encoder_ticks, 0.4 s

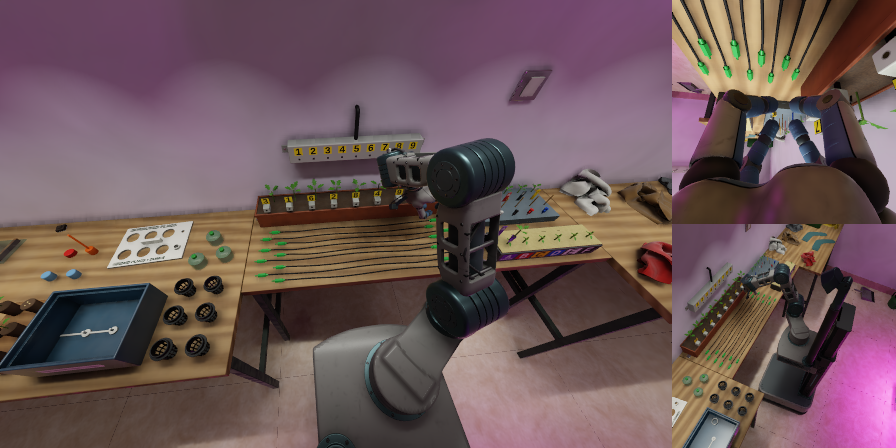R joints 55 -70 22 110 52 38 12, 534 -265 148, 11 -61 -78, 80 -42 44, 28, tips 0 -24 157, 24 0 157, 0 23 157, -24 0 157. Torso joints 537. Base. Head -8 50. Camera 16 152 725, 64 -9 -77, -14 -99 0
2674,1255,2301,3297,2640,2481,2186,28,0,-24,157,24,0,157,0,23,157,-24,0,157,537,0,0,2048,1956,2616

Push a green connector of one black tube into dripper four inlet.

2646,1368,2431,3186,2651,2498,2242,29,0,-24,157,24,0,158,0,24,158,-24,0,158,537,0,0,2048,1956,2616
